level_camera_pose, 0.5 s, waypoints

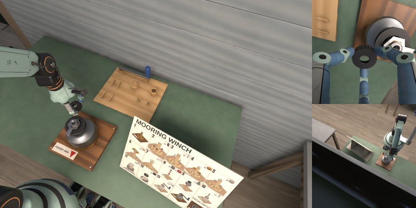R -319 670 386, 9 100 2, -63 7 -77, 43, tips 0 -29 146, 26 15 146, -26 15 146. Base. Camera 867, 3 86 51, 100 -4 0
R420667346509600502437507423043t500500500i500500500m500500500 B500500500

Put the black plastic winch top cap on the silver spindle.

R420662329510599501458506410028t500512497i486491495m513492495
